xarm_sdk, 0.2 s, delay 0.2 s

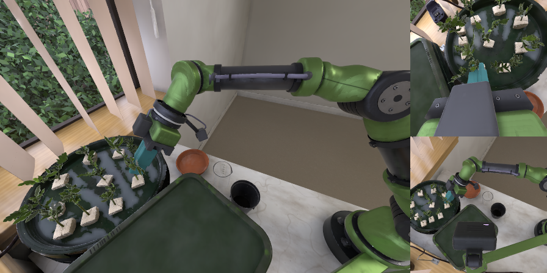R 292 542 987, -17 65 -74, 99 11 -12, 3. Camera 58 471 1253, 69 -26 -67, -35 -94 0
arm.set_servo_cartesian([291.8, 542.0, 986.8, -170.9, -41.5, 90.6])
arm.set_gripper_position(27)

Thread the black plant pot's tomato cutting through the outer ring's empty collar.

arm.set_servo_cartesian([291.2, 542.2, 970.2, -171.4, -41.7, 90.9])
arm.set_gripper_position(41)
